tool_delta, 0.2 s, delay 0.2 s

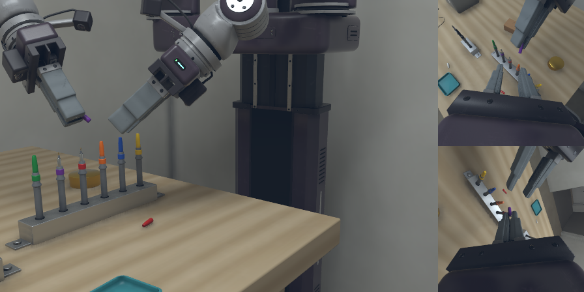R -207 99 652, 53 76 -37, 40 -61 -69, 6. L -131 109 644, -74 66 -13, -3 16 99, 34. Camera 251, 0 22 98, 100 1 0

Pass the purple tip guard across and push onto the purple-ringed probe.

R487511511520498441494 L457487514517475456500
